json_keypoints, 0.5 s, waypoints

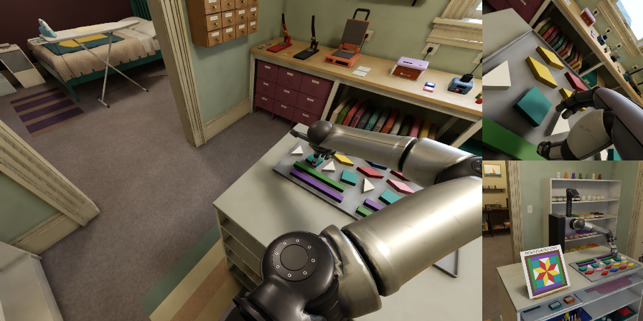R 180 -601 61, 0 0 -100, -24 -97 0, 45, tips 13 11 105, 20 68 105, 5 68 105, -8 34 55. Base. Head -50 47. Camera 103 -64 554, 44 -52 -73, -77 -64 0
{"arm": {"points": [180.3, -601.0, 180.7, 188.0, -569.5, 60.7, 172.5, -632.7, 60.8], "thumb": [12.7, 10.5, 104.5], "index": [20.0, 68.2, 105.4], "middle": [5.0, 68.1, 105.2], "ring": [-8.2, 34.1, 55.1]}, "base": [0.0, 0.0, 0.000], "head": [-0.874, 0.820]}

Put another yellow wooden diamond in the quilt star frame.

{"arm": {"points": [179.5, -601.0, 180.8, 187.6, -569.4, 60.8, 171.8, -632.8, 60.8], "thumb": [12.7, 10.4, 104.5], "index": [20.0, 67.8, 105.4], "middle": [5.0, 68.2, 105.2], "ring": [-8.2, 34.1, 55.2]}, "base": [49.6, 0.0, 0.001], "head": [-0.869, 0.820]}
